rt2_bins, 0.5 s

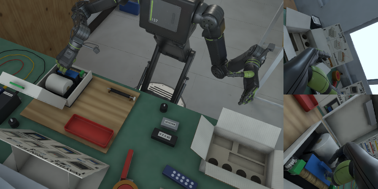R 505 -333 111, 4 -37 -93, 100 9 1, 9, tips 15 30 124, 15 64 125, 6 43 74, -10 41 66, -22 39 60. L 351 447 311, 83 -55 1, -52 -78 35, 96, tips 15 12 123, 21 -106 124, 4 -106 125, -13 -107 122, -28 -104 102. Base. Camera 1064 369 1004, -55 -26 -79, -49 87 5

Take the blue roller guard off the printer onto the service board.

0 127 128 120 128 128 128 246 128 126 128 128 124 128 128 128 128 128 128 128 128 128 128 128 128 128 128 128 128 0 128 128 128 128 128 128 128 128 128 128 128 128 128 128 128 128 128 128
